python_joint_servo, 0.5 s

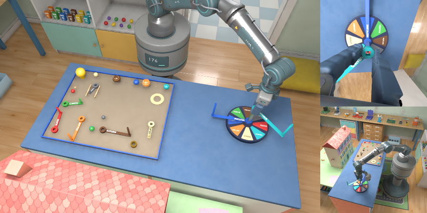R joints -47 56 53 5 74 -30, 497 540 153, -10 2 -99, -96 24 11, 30. Torso joints 120. Base. Camera 1153 265 1009, -54 -14 -83, -22 97 -1
arm.servo_j([-0.827, 0.973, 0.925, 0.095, 1.298, -0.525])
arm.gripper.move(0.030)
torso.move(0.120)
base.move(0.000, 0.000, 0.000)

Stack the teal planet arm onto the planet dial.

arm.servo_j([-0.827, 0.999, 0.955, 0.097, 1.239, -0.531])
arm.gripper.move(0.020)
